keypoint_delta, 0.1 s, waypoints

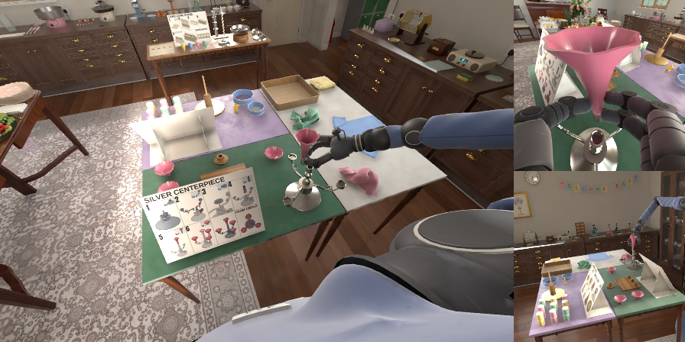R 180 591 592, -83 50 26, 29 -1 96, 14, tips 0 -22 160, 15 15 160, -15 13 160. Base. Head -24 49. Camera 880, -2 76 65, 100 2 0

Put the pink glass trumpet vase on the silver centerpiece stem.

R503500500504500511496500486t500520487i500485492m500485492 B500500500 E503500
